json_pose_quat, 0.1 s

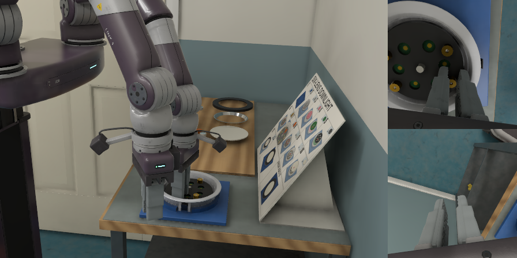R 474 -321 138, 1 0 -100, -60 80 0, 17. L 455 -92 51, -1 1 -100, -13 -99 -1, 15. Base. Camera 718 -951 553, -25 90 -36, 96 28 4
{"right": {"position": [0.474, -0.321, 0.138], "rotation": [0.003, -0.318, 0.948, 0.000], "gripper": 0.017}, "left": {"position": [0.455, -0.092, 0.051], "rotation": [0.003, -0.998, 0.066, 0.004], "gripper": 0.015}, "base": [0.000, 0.000, 0.000]}

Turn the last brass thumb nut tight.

{"left": {"position": [0.456, -0.092, 0.051], "rotation": [0.004, -0.998, 0.057, 0.004], "gripper": 0.027}}
